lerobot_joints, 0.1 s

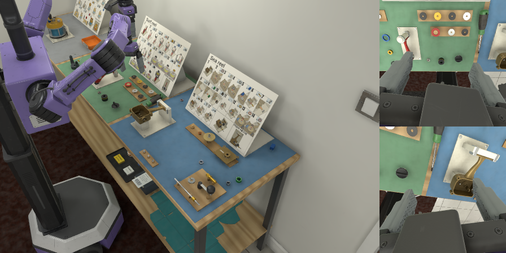R joints 128 15 70 95 -28 -106 66, 455 -25 237, 8 -17 -98, 62 -77 18, 94. L joints 150 21 41 83 -2 -104 67, 514 152 339, 0 0 -100, 0 -100 0, 94. Torso joints 719. Base. Camera 105 -1289 1043, 34 66 -67, 89 -45 0
{"right_j1.pos": 127.5, "right_j2.pos": 15.2, "right_j3.pos": 70.0, "right_j4.pos": 95.2, "right_j5.pos": -28.2, "right_j6.pos": -106.2, "right_j7.pos": 66.0, "right_grip.pos": 100, "left_j1.pos": 150.0, "left_j2.pos": 20.5, "left_j3.pos": 41.3, "left_j4.pos": 82.7, "left_j5.pos": -1.6, "left_j6.pos": -103.9, "left_j7.pos": 67.4, "left_grip.pos": 100, "t1.pos": 719.3, "forward.pos": 0.0, "left.pos": 0.0, "turn_left.pos": 0.0}

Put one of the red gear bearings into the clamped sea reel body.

{"right_j1.pos": 121.1, "right_j2.pos": 2.7, "right_j3.pos": 74.3, "right_j4.pos": 91.2, "right_j5.pos": -33.5, "right_j6.pos": -99.2, "right_j7.pos": 60.1, "right_grip.pos": 100, "left_j1.pos": 150.0, "left_j2.pos": 20.5, "left_j3.pos": 41.4, "left_j4.pos": 82.7, "left_j5.pos": -1.5, "left_j6.pos": -103.9, "left_j7.pos": 67.4, "left_grip.pos": 100, "t1.pos": 719.2, "forward.pos": 0.0, "left.pos": 0.0, "turn_left.pos": 0.0}
